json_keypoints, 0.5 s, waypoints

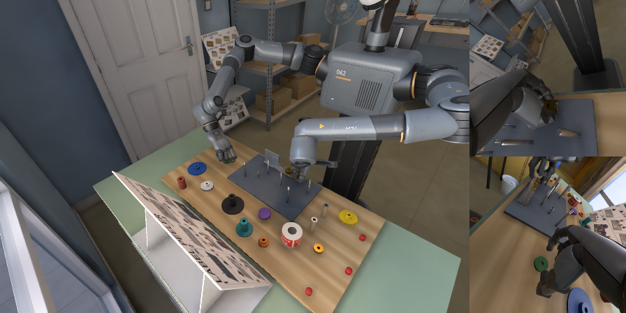R 556 -299 30, 0 -1 -100, 20 98 -1, 25, tips 17 17 107, 27 75 109, 6 44 75, -13 40 66. L 451 -2 45, 0 0 -100, 83 55 0, 18, tips 16 -30 123, 25 -65 125, 6 -64 125, -13 -40 63. Base. Camera 1032 288 662, -52 -57 -64, -70 71 -6
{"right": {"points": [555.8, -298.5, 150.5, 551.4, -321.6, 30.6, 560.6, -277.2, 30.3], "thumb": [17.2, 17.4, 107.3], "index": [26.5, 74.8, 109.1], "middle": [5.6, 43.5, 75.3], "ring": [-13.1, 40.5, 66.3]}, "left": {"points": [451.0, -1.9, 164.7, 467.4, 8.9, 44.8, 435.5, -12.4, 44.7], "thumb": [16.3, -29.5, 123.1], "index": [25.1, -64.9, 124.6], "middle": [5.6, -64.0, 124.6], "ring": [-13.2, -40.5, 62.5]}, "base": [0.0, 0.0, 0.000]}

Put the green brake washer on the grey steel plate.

{"right": {"points": [556.1, -298.1, 149.8, 551.7, -321.3, 30.0, 560.9, -276.8, 29.7], "thumb": [17.3, 17.6, 107.5], "index": [26.6, 75.0, 109.2], "middle": [5.6, 43.6, 75.0], "ring": [-13.1, 40.5, 67.4]}, "left": {"points": [451.2, -1.3, 164.7, 463.4, -2.1, 44.8, 439.5, -1.4, 44.7], "thumb": [17.9, -42.0, 120.2], "index": [24.1, -57.3, 122.7], "middle": [5.6, -57.9, 122.6], "ring": [-13.2, -41.0, 58.2]}}
